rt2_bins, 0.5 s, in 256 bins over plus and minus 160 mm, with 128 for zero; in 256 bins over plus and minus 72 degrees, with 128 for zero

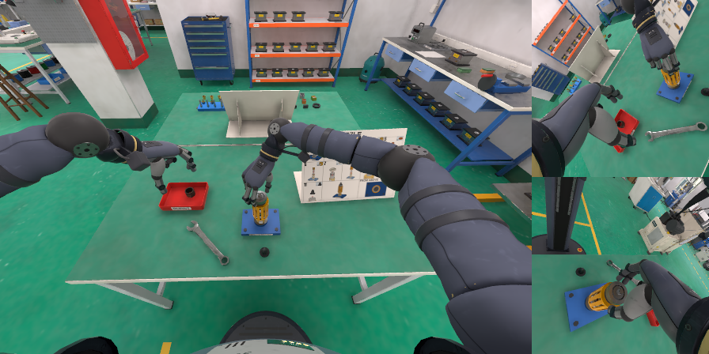R 498 20 182, -1 1 -100, -74 67 1, 53, tips 15 13 125, 24 81 126, 6 81 125, -10 40 66, -22 39 59. L 466 239 309, 0 0 -100, -87 49 0, 80, tips 15 1 125, 24 -94 126, 6 -94 125, -10 -41 67, -21 -39 60. Base. Head 0 48. Camera 130 0 685, 67 0 -74, 0 -100 0

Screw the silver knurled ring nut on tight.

0 128 128 128 129 128 229 113 128 128 128 128 128 128 128 128 128 128 128 128 128 128 128 128 128 128 128 128 128 41 128 128 128 128 128 128 128 128 128 128 128 128 128 128 128 128 128 128 128 128
